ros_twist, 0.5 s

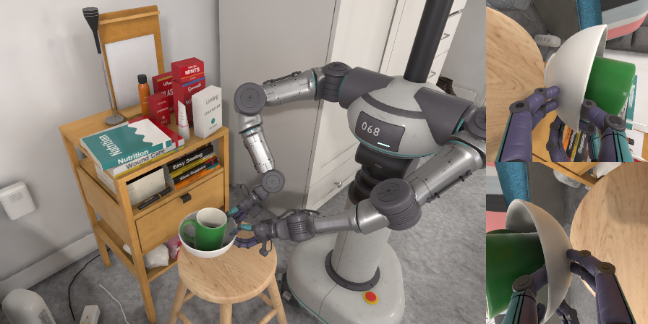R 382 -231 581, 71 -31 -64, -67 -3 -74, 0, tips 0 -7 94, 8 4 96, -8 5 96. L 408 -171 590, 56 -74 -38, 23 -30 93, 12, tips 0 11 95, 8 -12 97, -8 -13 96. Camera 836 271 1270, -58 -57 -58, -71 70 2

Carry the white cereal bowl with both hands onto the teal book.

right_twist: {linear: {x: 0.000, y: -0.001, z: 0.056}, angular: {x: 0.00, y: 0.00, z: 0.00}}
right_gripper: {position: 0.000}
right_thumb: {thumb_x: 0.000, thumb_y: 0.000, thumb_z: 0.000}
right_index: {index_x: 0.000, index_y: 0.000, index_z: 0.000}
right_middle: {middle_x: 0.000, middle_y: 0.000, middle_z: 0.000}
left_twist: {linear: {x: 0.000, y: -0.001, z: 0.057}, angular: {x: 0.00, y: 0.00, z: 0.00}}
left_gripper: {position: 0.000}
left_thumb: {thumb_x: 0.000, thumb_y: 0.000, thumb_z: 0.000}
left_index: {index_x: 0.000, index_y: 0.000, index_z: 0.000}
left_middle: {middle_x: 0.000, middle_y: 0.000, middle_z: 0.000}
